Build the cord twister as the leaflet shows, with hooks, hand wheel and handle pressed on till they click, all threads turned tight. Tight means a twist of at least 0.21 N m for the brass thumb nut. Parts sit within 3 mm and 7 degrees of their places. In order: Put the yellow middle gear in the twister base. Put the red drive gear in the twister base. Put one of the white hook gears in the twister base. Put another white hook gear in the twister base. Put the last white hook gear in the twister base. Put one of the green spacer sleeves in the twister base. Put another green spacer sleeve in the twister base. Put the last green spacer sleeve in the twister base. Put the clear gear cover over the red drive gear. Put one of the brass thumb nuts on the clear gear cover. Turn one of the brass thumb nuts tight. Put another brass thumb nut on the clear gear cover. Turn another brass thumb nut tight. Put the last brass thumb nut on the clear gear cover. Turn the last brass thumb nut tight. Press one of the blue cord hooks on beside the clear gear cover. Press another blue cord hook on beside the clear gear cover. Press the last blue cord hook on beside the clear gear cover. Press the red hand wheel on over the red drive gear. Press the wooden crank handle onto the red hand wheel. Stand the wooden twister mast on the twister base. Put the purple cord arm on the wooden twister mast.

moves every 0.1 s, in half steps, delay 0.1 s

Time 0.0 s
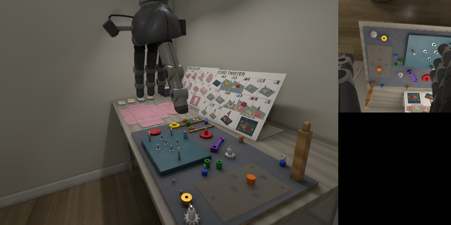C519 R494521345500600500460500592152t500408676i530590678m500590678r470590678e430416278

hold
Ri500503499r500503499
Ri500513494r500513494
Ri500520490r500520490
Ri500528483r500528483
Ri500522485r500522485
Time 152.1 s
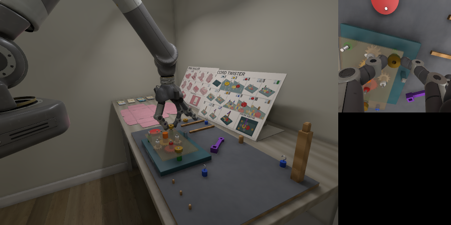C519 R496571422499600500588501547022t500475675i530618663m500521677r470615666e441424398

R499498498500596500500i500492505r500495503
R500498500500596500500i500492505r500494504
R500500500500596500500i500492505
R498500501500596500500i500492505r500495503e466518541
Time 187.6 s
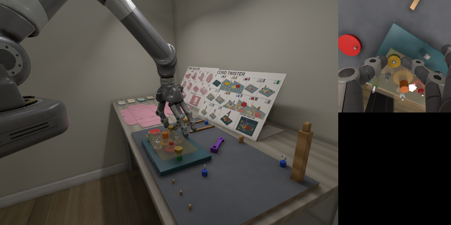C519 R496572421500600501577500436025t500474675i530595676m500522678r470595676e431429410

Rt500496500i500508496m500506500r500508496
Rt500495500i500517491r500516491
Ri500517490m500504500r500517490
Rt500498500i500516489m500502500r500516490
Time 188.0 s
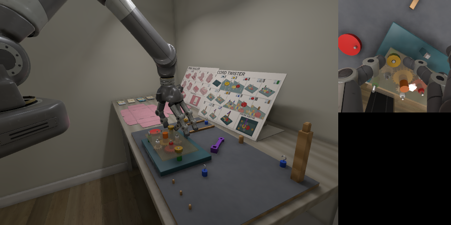C519 R496572421500600501577500436034t500470676i530607670m500527678r470606670e431429410

Ri500513490r500512492
R500494500i500511492r500510492
R500482500r500507494
R502474508500496500500i500503497
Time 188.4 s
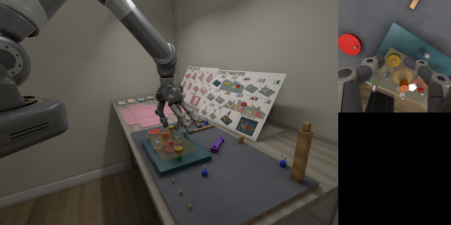C519 R496571421500600501577500436037t500468676i530622659m500529678r470621660e431428410

R508470519500488500500i500501499
R513478530500480500500i500501499
R518494541498472501500
R520508548498466501500
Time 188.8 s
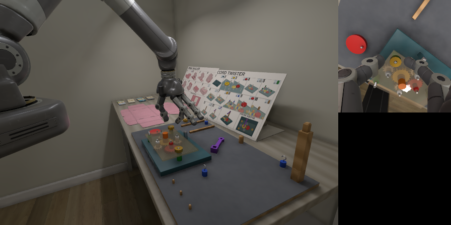C519 R498565426500600501584500445037t500468676i530624657m500529678r470624657e430426409

R522514554500464500500
R523512556502464499500
R522512554502464499500
R521512556500464500500
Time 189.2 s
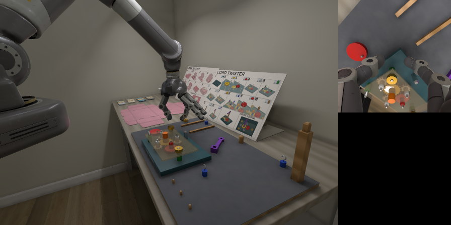C519 R503568438500600500595500470037t500468676i530625657m500529678r470624657e434432412

R523514556500464500500
R522514554502462499500
R522512554502462499500
R522512554502464499500
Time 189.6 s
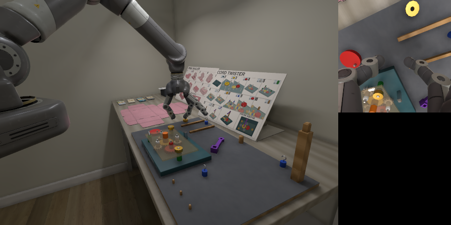C519 R508571451499600500600501499037t500468676i530625657m500529678r470624657e439439416

R520514555500464500500
R522512554500464500500
R523512556502464499500
R521512550502466499500
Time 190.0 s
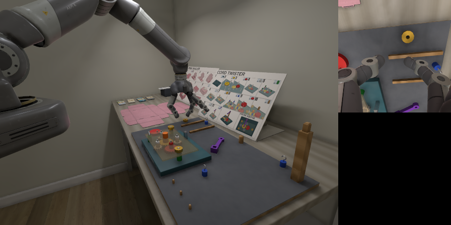C519 R512574463499600499596501527037t500468676i530625657m500529678r470624657e444447419

R517512543502472499500
R514514533501478498500
R508518521501486498500
R505516509502494499500
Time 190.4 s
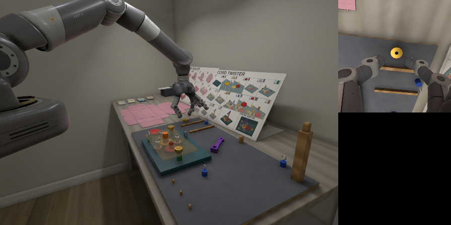C519 R516577472500600500589500546037t500468676i530625657m500529678r470624657e449455421

R502508501
hold
R499498502500500500500
hold
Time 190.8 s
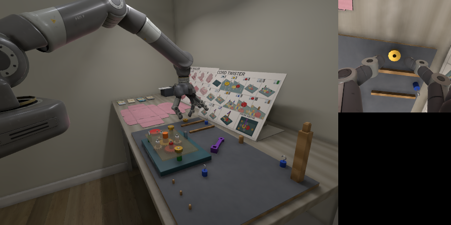C519 R516579472500600500588500547037t500468676i530625657m500529678r470624657e450457421

R500500500
hold
R500502500
R500512500
R501522502t500503500m500496500
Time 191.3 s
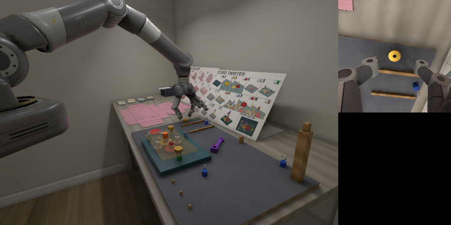C519 R516579472500600500588500547037t500468676i530625657m500529678r470624657e450457421

R501526502t500504500m500495500
R500524500t500504500
R499514498t500504500m500495500
Rt500504500
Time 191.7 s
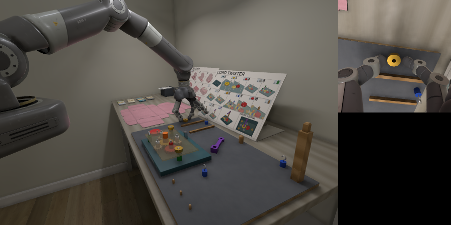C519 R516584473499600500588501547030t500472675i530625657m500524678r470624657e451461422

Rt500504500
Rt500501500i500499501m500497499
Rt500503499i500494505m500492497r500495505
Rt500504499i500493506m500491497r500493506
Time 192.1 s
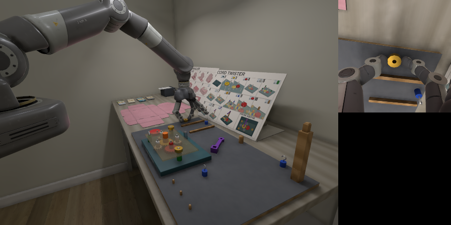C519 R516584473499600500588500547025t500474676i530624657m500523678r470624657e451461422

R501502502t500505498i500492506m500491497r500493506
Ri500492506r500490508
Ri500492506m500492498r500493505
R500502500i500492505
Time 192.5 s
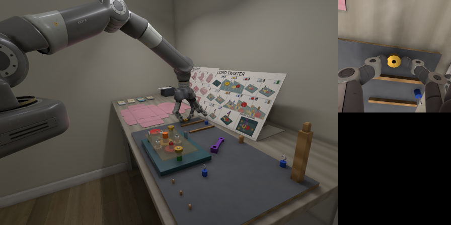C519 R516585473499600500588501547024t500474675i530616664m500521677r470614666e451461422

Rt500505499i500492505r500497502
Ri500492505r500497502
R500498500i500492505r500496502
R500492500i500492505r500497501
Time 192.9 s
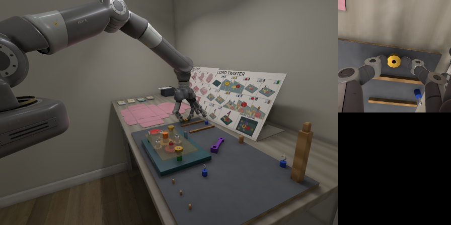C519 R516585473499600500588500547023t500474675i530606670m500521678r470608670e451461422

R499480498i500493503r500498501
R496468493500498500500r500495503
R486458481500492500500i500497501r500494503
R473454464500484500500i500498501r500496502
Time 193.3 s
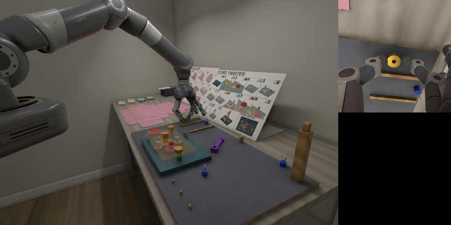C519 R516581472500600500588500548023t500474676i530597675m500521678r470604672e450458421

R459456445500476500500r500497501
R448468428500468500500r500497501
R443478419500466500500e471424458
R440484417498464501500r500496501e473432456
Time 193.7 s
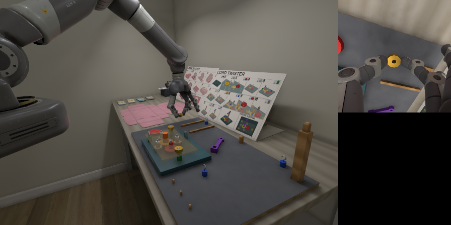C519 R507572461500600501578499563023t500474676i530595676m500521678r470598675e445441414

R439484418498464501500
R440486417498464501500
R440486417498464501500
R440486417499466502500
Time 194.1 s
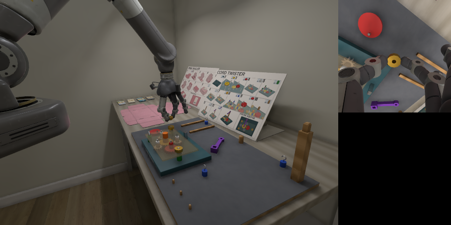C519 R494569442501600501558499582023t500474676i530595676m500521678r470594676e440427403

R440484417499466502500
R443486419498466501500
R447488426498468501500
R452490437496472501500
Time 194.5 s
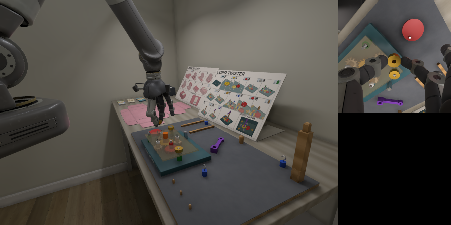C519 R481565424501600501534499594023t500474676i530595676m500521678r470594676e435416389

R465498452498480501500
R480510473499488502500
R490512486499494502500
hold
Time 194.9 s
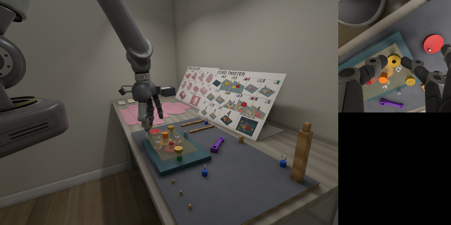C519 R473565413500600501518499598023t500474676i530595676m500521678r470594676e433411382

R499500498
hold
hold
R500506500
